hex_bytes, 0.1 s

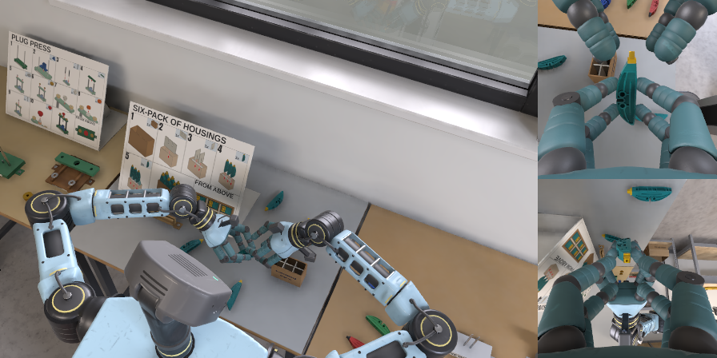R -6 1083 682, -67 71 22, -31 0 -95, 24, tips 19 -20 131, 19 20 131, -19 20 131, -19 -20 131. L -41 1137 698, 67 71 -22, -31 0 -95, 16, tips 19 16 130, 19 -17 130, -19 -16 131, -19 16 130. Base. Camera 1290, 2 77 64, 100 -2 0

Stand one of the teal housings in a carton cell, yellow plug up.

7FA8018517EE80A7FEDE18008208008007E18008007E0800800820800800800800800800800FD3800800800800800800800800800800800800800800800
